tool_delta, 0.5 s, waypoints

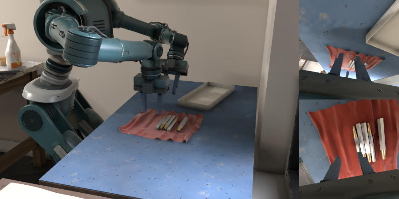R 12 420 1143, 3 99 10, 94 0 -33, 44. L 78 407 1324, -19 83 -52, 94 1 -33, 30. Base. Camera 475, 0 32 95, 100 -1 0

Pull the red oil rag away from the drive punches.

R519520500499489500500 L513518483500496500500 B500500500
